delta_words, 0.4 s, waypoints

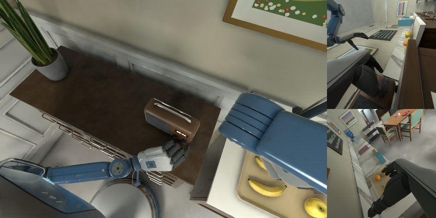R 378 413 124, 69 52 50, 37 34 -86, 136, tips 21 -16 175, 30 148 177, 6 149 178, -18 150 173, -40 147 146. L 88 780 206, 69 36 63, -67 65 37, 28, tips 21 -32 176, 22 -101 178, 9 -62 105, -14 -57 94, -30 -56 85. Camera 1795, 1 89 46, 100 -1 0

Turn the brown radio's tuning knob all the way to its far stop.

R down 1 away 2 tipaway 0 L away 2 tipaway 0 close 1t500500500i500500500m500500500r500500500l500500500
